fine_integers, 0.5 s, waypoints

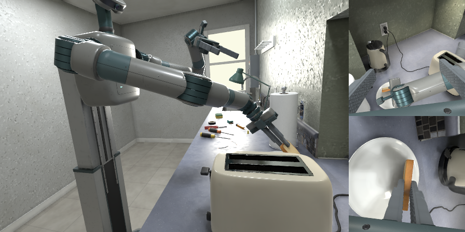R 800 95 1003, 64 -8 -76, 70 -33 63, 12. L 570 147 1418, 70 -55 -45, -56 -82 12, 128. Camera 597 -780 1336, -31 93 -20, 95 29 -9
79981,9534,100306,21290,14641,7150,1161,56973,14676,141809,22981,-6105,13444,12800

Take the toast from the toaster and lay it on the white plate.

77433,10734,95533,20332,14172,7681,1089,57001,14668,141787,22982,-6113,13453,12800
